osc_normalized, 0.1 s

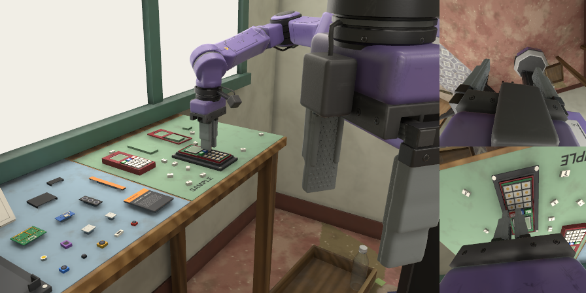R 374 -371 39, 0 -1 -100, 76 65 0, 13. L 462 362 275, 0 0 -100, 0 -100 0, 94. Base. Camera 640 590 432, -27 -89 -37, -96 29 1

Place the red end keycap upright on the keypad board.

[0.000, 0.000, 0.000, 0.000, 0.000, 0.000, 0.79, 0.000, 0.000, 0.000, 0.000, 0.000, 0.000, -1.00, 0.000, 0.000, 0.000]
